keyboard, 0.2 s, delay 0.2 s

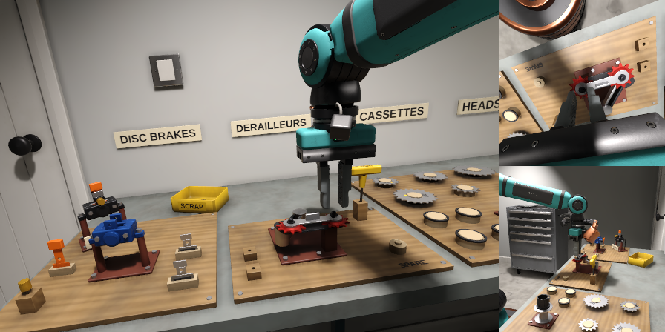R 127 181 413, 0 100 0, -100 0 -3, 20. Camera 1108, -2 26 96, 100 8 0

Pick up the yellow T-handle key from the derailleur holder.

> d13 r21 w16 q1 z50
